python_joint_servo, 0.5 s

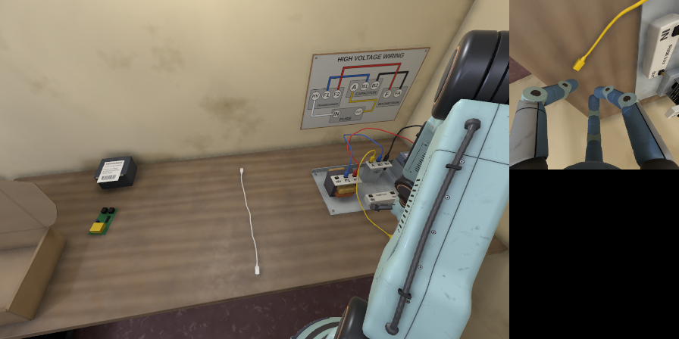R joints 67 31 124 -65 7 73, 116 -465 84, -8 -37 -92, 27 -90 34, 19, tips 0 -36 147, 7 4 147, -7 4 147. Torso joints 289. Base. Head -33 45. Camera 39 165 742, 59 -39 -71, -55 -83 0
arm.servo_j([1.166, 0.548, 2.171, -1.134, 0.130, 1.280])
arm.gripper.move(0.019)
arm.move_thumb(0.000, -0.036, 0.147)
arm.move_index(0.007, 0.004, 0.147)
arm.move_middle(-0.007, 0.004, 0.147)
torso.move(0.289)
base.move(0.000, 0.000, 0.000)
head.move(-0.584, 0.789)

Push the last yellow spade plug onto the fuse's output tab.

arm.servo_j([1.107, 0.626, 2.006, -0.586, 0.404, 0.711])
arm.move_thumb(0.000, -0.036, 0.146)
arm.move_index(0.007, 0.004, 0.146)
head.move(-0.582, 0.789)
